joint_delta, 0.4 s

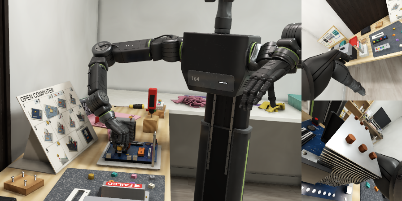R joints 72 71 -108 108 116 -49 -91, 345 -255 63, 0 1 -100, -28 96 0, 12, tips 14 22 105, 12 56 105, 6 38 59, -8 35 52, -18 34 46. L joints 132 74 -123 113 99 -56 6, 494 294 351, 0 0 -100, -87 50 0, 81, tips 13 10 103, 18 -89 104, 3 -90 105, -11 -90 102, -24 -88 86. Torso joints 748. Base. Camera 1341 517 513, -82 -53 -20, -55 83 6

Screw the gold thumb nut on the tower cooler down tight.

R500500500500500500500495t485505500i514496500m500500500r500500499l500500500 L500500500499500500500500 B500500500
